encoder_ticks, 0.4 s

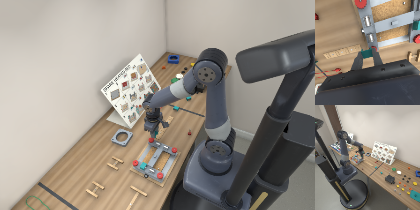R joints -5 19 112 0 48 3, 385 29 922, 1 0 -100, -3 100 0, 29. Torso joints 480. Base. Camera 13 554 1753, 39 -60 -70, -87 -49 -6
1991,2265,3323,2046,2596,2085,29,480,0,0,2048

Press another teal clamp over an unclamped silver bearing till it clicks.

1947,2260,3389,2052,2539,2138,1,480,0,0,2048
